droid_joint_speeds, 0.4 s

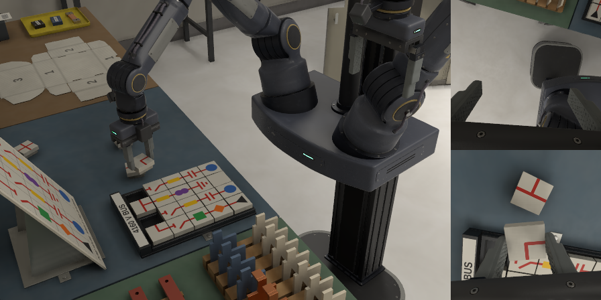R joints -16 48 -12 80 -13 57 97, 551 -147 79, -1 0 -100, -99 -13 1, 47. L joints -16 -14 -8 91 -23 105 3, 282 321 395, 0 0 -100, 0 -100 0, 110. Torso joints 585. Base. Camera 1010 849 850, -48 -66 -57, -80 60 -4

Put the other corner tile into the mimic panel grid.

[-0.13, 0.43, -0.09, -0.63, 0.21, 0.23, 0.64, 0.66, 0.00, 0.00, 0.00, 0.00, 0.00, 0.00, 0.00, 0.00, 0.000, 0.000, 0.000, 0.000]
